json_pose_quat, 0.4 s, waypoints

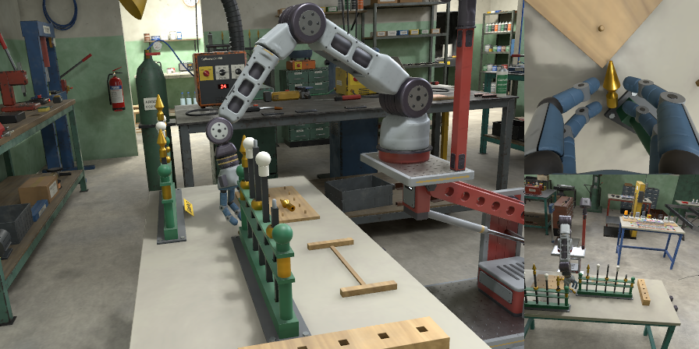R 847 149 43, -19 20 -96, -68 68 27, 29, tips 18 -22 147, 18 23 146, -18 23 146, -18 -22 146. Base. Camera 1035 1384 505, -19 -95 -26, -98 21 -5
{"arm": {"position": [0.847, 0.149, 0.043], "rotation": [0.050, 0.380, -0.915, -0.128], "gripper": 0.029, "thumb": [0.018, -0.022, 0.147], "index": [0.018, 0.023, 0.146], "middle": [-0.018, 0.023, 0.146], "ring": [-0.018, -0.022, 0.146]}, "base": [0.000, 0.000, 0.000]}

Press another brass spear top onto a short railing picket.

{"arm": {"position": [0.842, 0.154, 0.020], "rotation": [0.048, 0.381, -0.915, -0.122], "index": [0.018, 0.023, 0.147]}}
